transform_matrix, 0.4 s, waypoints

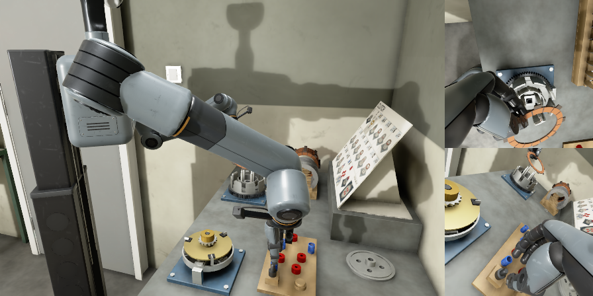R 437 -432 93, 0 0 -100, 40 92 0, 26, tips 17 26 124, 25 68 125, 6 68 124, -13 40 67. L 524 103 159, 5 -94 -35, 3 -35 94, 0, tips 16 -41 123, 24 -55 124, 6 -54 124, -14 -42 56. Base. Camera 194 -963 524, 22 93 -30, 97 -23 -1
right matrix: -0.917 0.398 0.004 0.437 0.398 0.917 -0.001 -0.432 -0.004 0.001 -1.000 0.093; gripper: 0.026; thumb: 0.017 0.026 0.124; index: 0.025 0.068 0.125; middle: 0.006 0.068 0.124; ring: -0.013 0.040 0.067
left matrix: 0.998 0.029 0.049 0.524 0.056 -0.345 -0.937 0.103 -0.010 0.938 -0.346 0.159; gripper: 0.000; thumb: 0.016 -0.041 0.123; index: 0.024 -0.055 0.124; middle: 0.006 -0.054 0.124; ring: -0.014 -0.042 0.056
base: 0.000 0.000 0.000

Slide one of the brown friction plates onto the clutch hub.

right matrix: -0.917 0.398 0.004 0.438 0.398 0.917 -0.001 -0.432 -0.004 0.001 -1.000 0.093; gripper: 0.025; middle: 0.006 0.067 0.125; ring: -0.013 0.040 0.068
left matrix: 0.999 -0.033 0.042 0.528 0.025 -0.408 -0.913 0.101 0.047 0.912 -0.407 0.122; thumb: 0.021 -0.070 0.109; index: 0.023 -0.040 0.118; middle: 0.006 -0.039 0.116; ring: -0.013 -0.042 0.056
